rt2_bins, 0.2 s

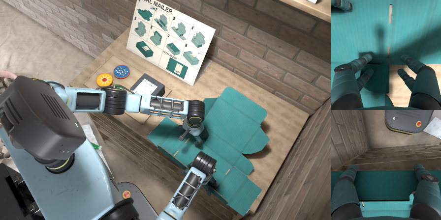R 402 -152 813, 2 0 -100, -19 98 0, 112, tips 18 -67 131, 19 66 131, -19 66 131, -19 -66 131. L 500 11 836, 0 0 -100, -21 98 0, 56, tips 19 36 131, 19 -36 131, -19 -36 131, -19 35 131. Base. Camera 117 -311 1989, 28 38 -88, 79 -61 -1

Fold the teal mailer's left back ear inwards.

0 128 128 128 128 128 128 0 128 128 128 128 128 128 128 128 128 128 128 128 111 130 141 128 125 128 126 128 128 128 128 128 128 128 128 128 128 128 128 128 128 128
